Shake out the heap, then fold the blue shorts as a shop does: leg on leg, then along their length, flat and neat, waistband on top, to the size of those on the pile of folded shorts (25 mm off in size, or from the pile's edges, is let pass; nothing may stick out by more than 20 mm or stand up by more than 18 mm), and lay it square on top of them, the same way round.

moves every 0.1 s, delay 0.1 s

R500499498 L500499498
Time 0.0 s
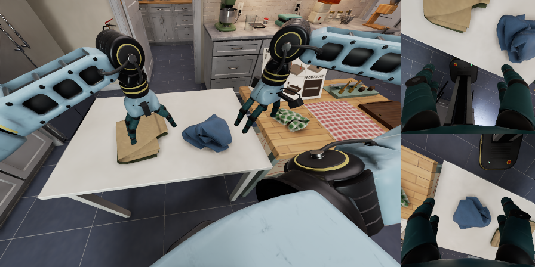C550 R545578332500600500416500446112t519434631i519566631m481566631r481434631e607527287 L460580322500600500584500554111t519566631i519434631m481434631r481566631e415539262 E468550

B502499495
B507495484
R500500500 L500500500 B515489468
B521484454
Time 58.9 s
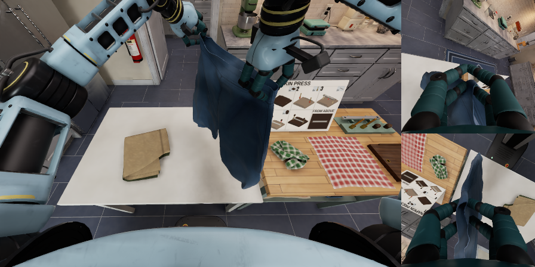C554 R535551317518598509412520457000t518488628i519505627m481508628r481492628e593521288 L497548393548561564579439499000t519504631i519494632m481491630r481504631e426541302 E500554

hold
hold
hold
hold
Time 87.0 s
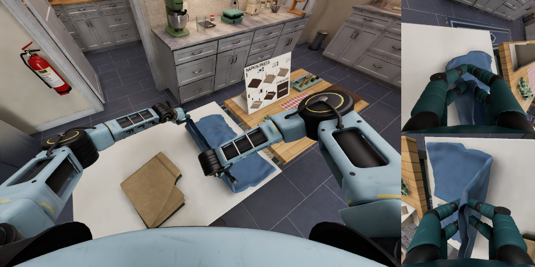C554 R524649308534589529433545441000t518489628i519505627m481507628r481492628e570561303 L475646381535574557581445522000t519503631i519494632m481491630r481504631e413580290 E500554

R481519487500500501500e487529496 L481520487498499500500
R481519487e484524496 L481520488
R482519487m500471480e485524495 L481520487498499501500
R482519487500500501500e486527492 L481520488
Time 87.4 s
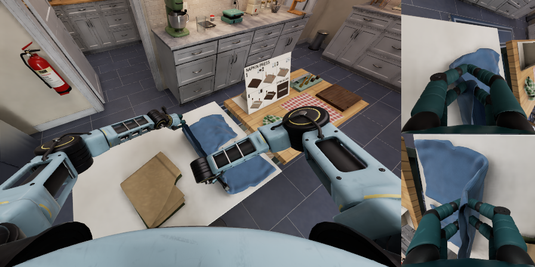C554 R518656304534590529433545441000t518489629i519505627m481507628r481492628e565570302 L468654377534576556580446524000t519503631i519494632m481491630r481504631e409582287 E500554

R482519487e486526492 L482520488498500501500
R482520487 L482520488498500500500
R482520487 L482520488498499500500
R482521487500501501500 L482521488498499500500
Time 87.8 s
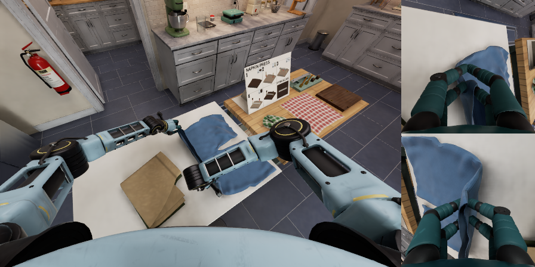C554 R511663300534590529432544441000t518489629i519505627m481507628r481492628e559579299 L461661373534577554581447526000t519503631i519494632m481491630r481504631e407584285 E500554

R482521488 L482520488498499501500
R483521488 L483521488
R483521488500501500500 L483521488498500501500
R483521487 L483521489
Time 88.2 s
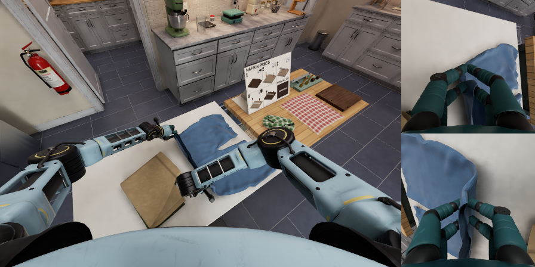C554 R505670296534590528432544442000t518488629i519505627m481507628r481492628e552584296 L455669369533578553581448528000t519503631i519494632m481491630r481504631e406586282 E500554

R483521487 L483521489498499501500
R483522488500501501500 L483521489498499501500
R483522488 L484520489
R486519490e487517483 L486518490498499501500
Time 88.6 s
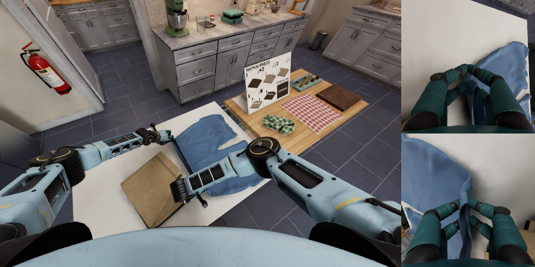C554 R499678293535590528431544443000t518489629i519505627m481507628r481492628e545590291 L449676366532580551581449529000t519503631i519494632m481491630r481504631e405588281 E500554

R489515491e491516484 L489514492
L494508495
R498504496
L500500499500500500500
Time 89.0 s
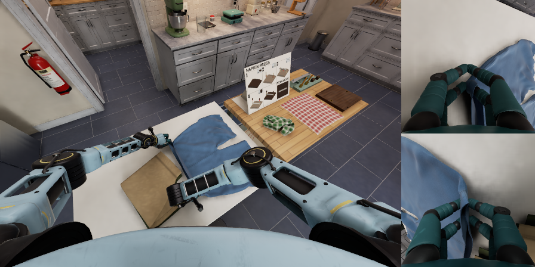C554 R497682291534590527431544443000t518489629i519505627m481507628r481492628e543594287 L446681364531581550581450530000t519503631i519494632m481491630r481504631e406589280 E500554

hold
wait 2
Rm500472481 Lt500476484i500538471m500532478r500465472
Rt500515493i500482489m500479487r500522487 Lt500484489i500529480m500525485r500474481
Rt500505499i500497499m500494498r500507498 Lt500499497i500508493m500508496r500494494
